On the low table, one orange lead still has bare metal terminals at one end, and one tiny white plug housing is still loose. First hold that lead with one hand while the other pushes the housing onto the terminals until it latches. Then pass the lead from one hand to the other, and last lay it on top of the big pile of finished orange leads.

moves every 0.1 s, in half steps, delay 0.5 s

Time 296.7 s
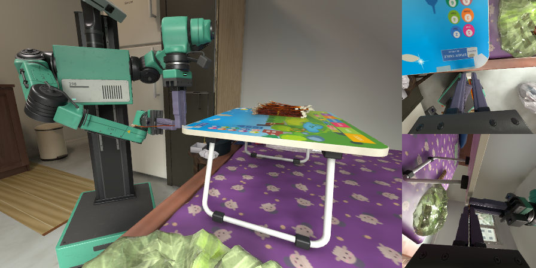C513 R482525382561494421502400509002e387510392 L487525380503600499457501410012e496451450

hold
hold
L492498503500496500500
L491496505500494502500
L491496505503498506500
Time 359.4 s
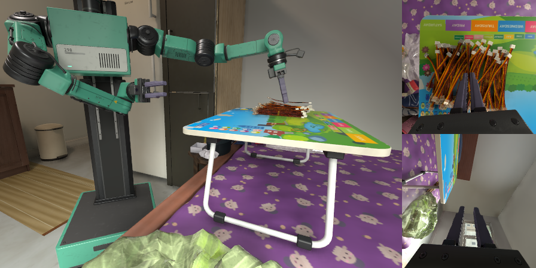C513 R473499401574494433501400510022e381483390 L586513442527596492470500405004e504460478

L496508503
L496508503
L496506503
L496506503
L496506503
L496506501
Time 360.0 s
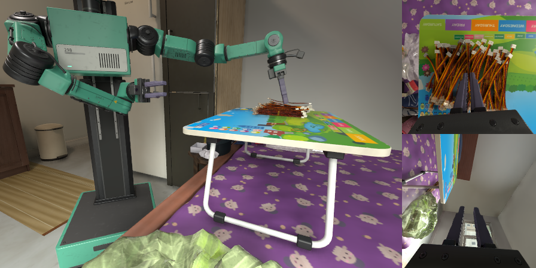C513 R473499401574494433501400510022e381483390 L586514442527596492470500405004e504461477

L496504501
hold
hold
hold
hold
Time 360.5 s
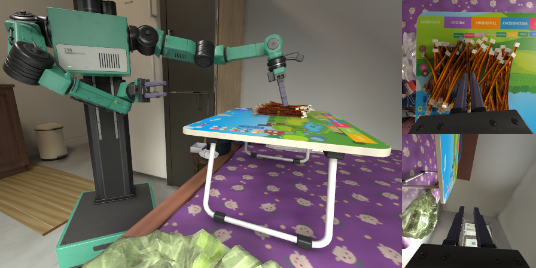C513 R473499401574494433501400510022e381483390 L586516442527596492470500405004e504461478

L498498500
hold
hold
L496498503
hold
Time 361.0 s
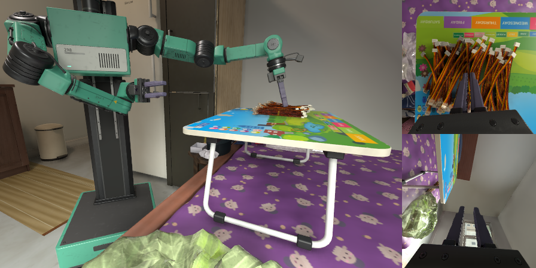C513 R473499401574494433501400510022e381483390 L586516442527596492470500405004e504461478

L496500503500500500510
L494500503500500500507
hold
hold
hold
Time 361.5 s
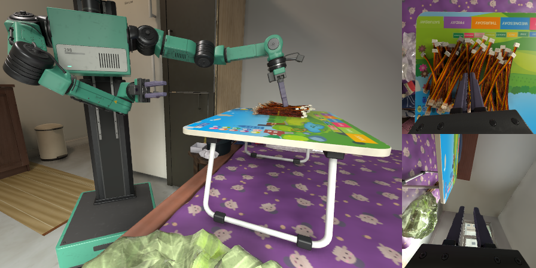C513 R473499401574494433501400510022e381483390 L586516442527596492470500405004e504461477

hold
hold
hold
hold
hold
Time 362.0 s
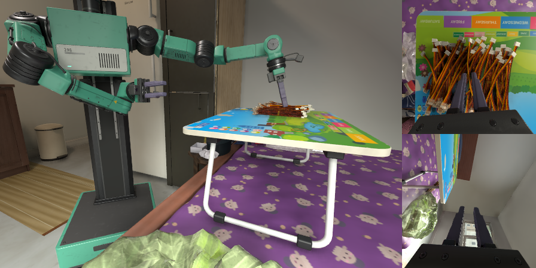C513 R473499401574494433501400510022e381483390 L586517442527596492470500405011e504461478

L494470501498502498500
L490442501
L482446505499500496500e498480527
L478462503499500496500
L478470503497500496500
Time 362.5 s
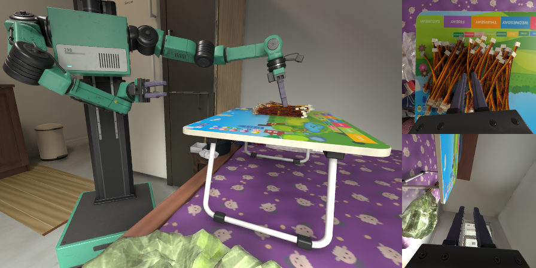C513 R473499401574494433501400510022e381483390 L586517442527596492470500405011e504461478

L479472505497500496500
L481470507499500496500
L480468505499500494500
L470458504497500492500
L461446508497500492500
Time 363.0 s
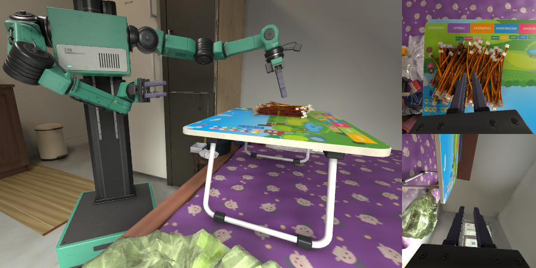C513 R473499401574494433500400510022e381483390 L583506442530595490469500405011e503459484

L463450509497500492500
L471460508499500494500
L482478505
L494492501500500500500
L498498500
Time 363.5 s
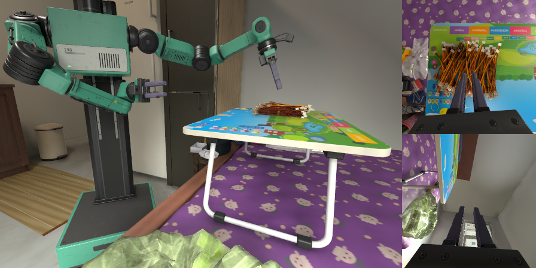C513 R473499401574494433501400510022e381483390 L578498443535593488469500405011e500465489

hold
L496496501500500500540
L496496501500500500540
L498498500500500500540
hold
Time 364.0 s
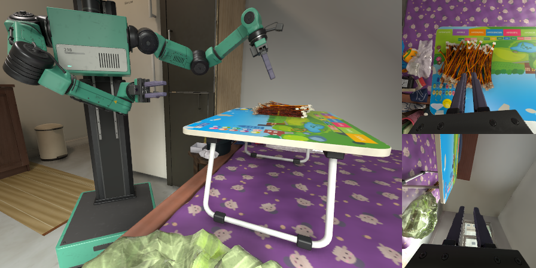C513 R473499401574494433501400510022e381483390 L572490445539591487469500405011e498469491

hold
hold
hold
hold
hold
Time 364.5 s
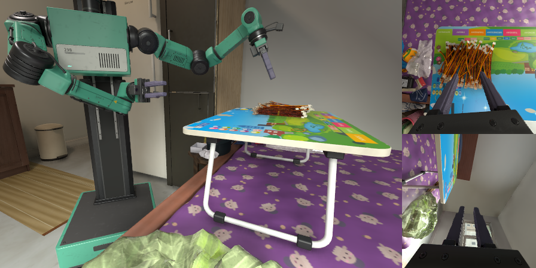C513 R473499401574494433501400510022e381483390 L572490445539591487469500405059e498469491

hold
hold
hold
hold
hold
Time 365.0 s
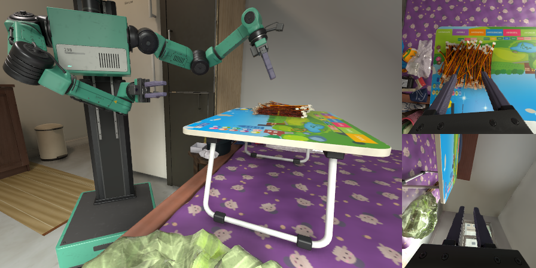C513 R473499401574494433501400510022e381483390 L572490445539591487469500405059e498469491

hold
hold
hold
hold
hold
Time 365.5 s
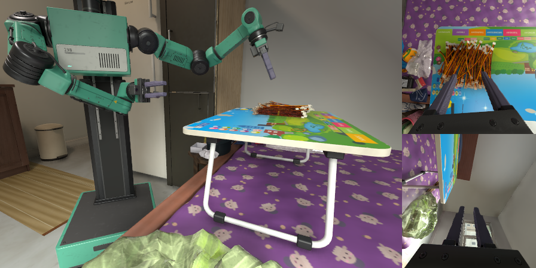C513 R473499401574494433501400510022e381483390 L572490445538591487469500405059e498469491

done
